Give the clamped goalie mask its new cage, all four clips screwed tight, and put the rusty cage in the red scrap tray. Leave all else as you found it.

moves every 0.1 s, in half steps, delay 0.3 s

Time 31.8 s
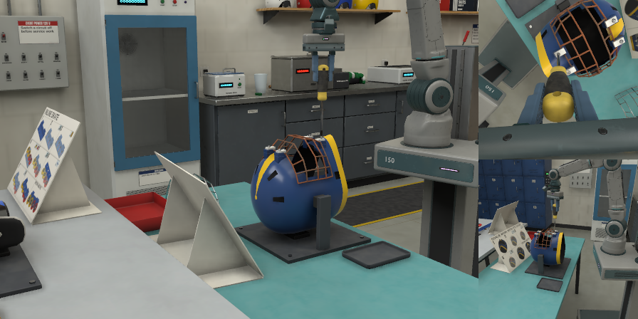C512 R558526642501600500402501522031e635447681

R505500496500616500500
R502500496500616500500
R501500494498616501500
R501498494498616501500
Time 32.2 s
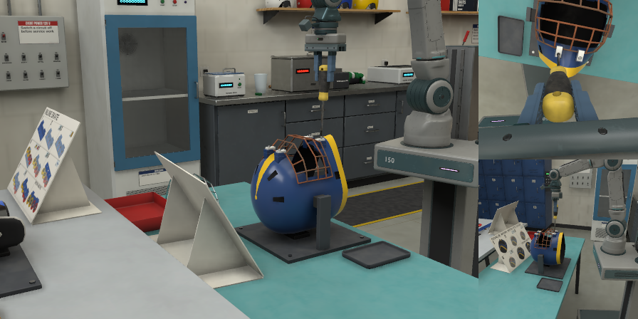C512 R559526642500600500453500588031e636447680

R501498494498616501500
R498500494498616501500
R497500497498616501500
R496500498497618500500
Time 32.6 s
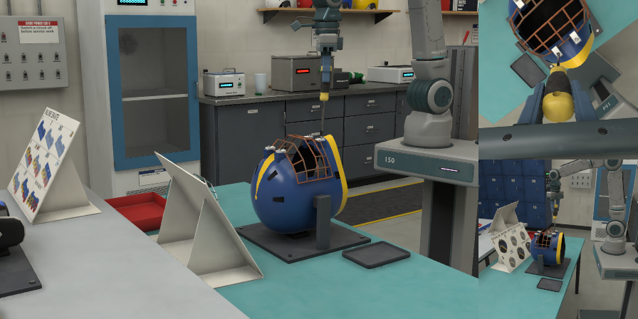C512 R559526641500600500526500597031e636447680

R496500498499610498500
R497500497500568500500
R499498498501526502500
hold
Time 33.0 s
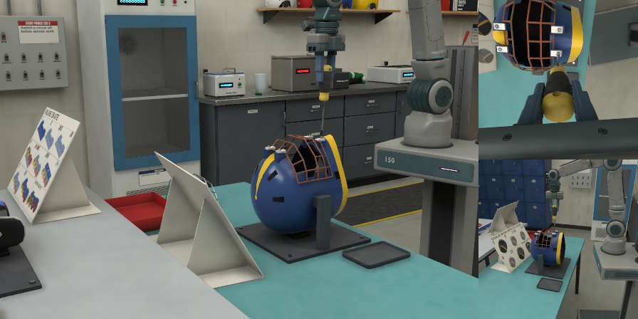C512 R559526640500600500594500535031e636447679

hold
R497502500
R497504500
R498510501
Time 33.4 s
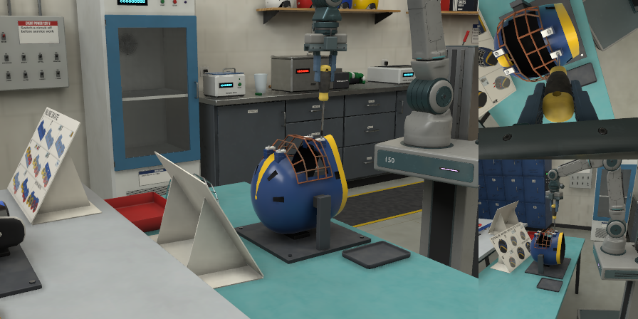C512 R558526640499600500597500524031e636447679

R500514503500492500500
R501510502500452500500
R505506503502410499500
R505506503502388499500
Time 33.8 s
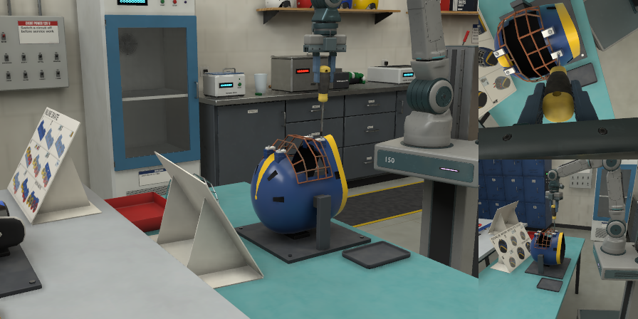C512 R558528640499600500597501525031e635447679

R505506506502382499500
R504506507502382499500
R501506507502382499500
R499506506504382499500
